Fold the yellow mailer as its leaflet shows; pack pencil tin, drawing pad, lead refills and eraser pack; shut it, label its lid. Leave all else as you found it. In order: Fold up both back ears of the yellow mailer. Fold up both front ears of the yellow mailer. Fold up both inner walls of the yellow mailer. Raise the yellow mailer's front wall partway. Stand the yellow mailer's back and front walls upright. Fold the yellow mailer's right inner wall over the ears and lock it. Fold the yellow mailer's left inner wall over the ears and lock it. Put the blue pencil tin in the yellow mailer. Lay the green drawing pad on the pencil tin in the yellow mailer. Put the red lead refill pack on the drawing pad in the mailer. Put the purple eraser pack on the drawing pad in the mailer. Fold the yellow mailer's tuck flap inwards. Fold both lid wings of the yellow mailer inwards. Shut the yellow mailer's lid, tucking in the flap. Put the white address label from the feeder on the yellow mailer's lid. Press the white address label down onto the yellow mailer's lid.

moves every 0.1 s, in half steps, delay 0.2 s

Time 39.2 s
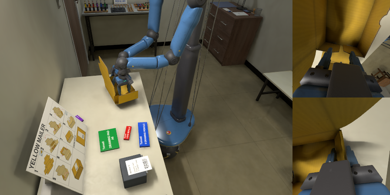C540 R435728557456587478454500589035e515658626 L465716513499600500589501545057e543655529

R493510511
R498506505
R498506505502500499500
hold
hold
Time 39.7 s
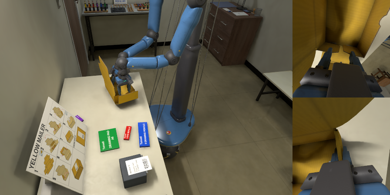C540 R434729558456587478455500589013e515658626 L465716513499600500589500545057e543655529

hold
R499516503501500497507
R499526503
R499538503
R498544505502498499507
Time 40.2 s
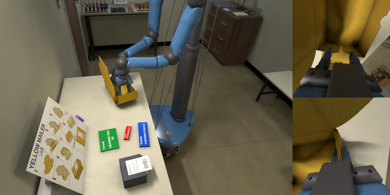C540 R434729558456587478455500589013e515658626 L465716513499600500589501545057e543655529

R497546503
R497546503500498500507
hold
hold
hold
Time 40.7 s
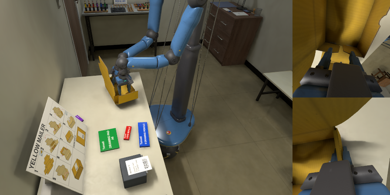C540 R435731558458588479455499589014e513658624 L465716513499600500589501545056e543655529

R494540502497500503500
R494526502
R495512504
R496510501
hold
